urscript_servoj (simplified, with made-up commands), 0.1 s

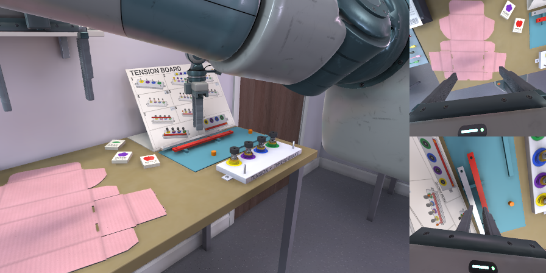R joints 83 12 -86 77 -97 91 -5, 668 -7 70, -1 0 -100, -94 35 1, 29. L joints 138 74 -123 113 106 -98 36, 471 474 270, 0 0 -100, 0 -100 0, 128. Torso joints 671. Base. Camera -106 539 380, 75 -56 -35, -60 -80 0
right: servoj([1.4409, 0.2130, -1.4960, 1.3456, -1.6994, 1.5938, -0.0869])
right: rq_move(197)
left: servoj([2.4031, 1.2917, -2.1435, 1.9725, 1.8533, -1.7043, 0.6366])
left: rq_move(0)
set_torso([0.671])
set_base([0.000, 0.000, 0.0000])

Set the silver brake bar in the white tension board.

right: servoj([1.4220, 0.1708, -1.5299, 1.2573, -1.7183, 1.5382, -0.5379])
left: servoj([2.4039, 1.2916, -2.1429, 1.9738, 1.8547, -1.7047, 0.6382])
set_base([0.000, 0.000, 0.0003])
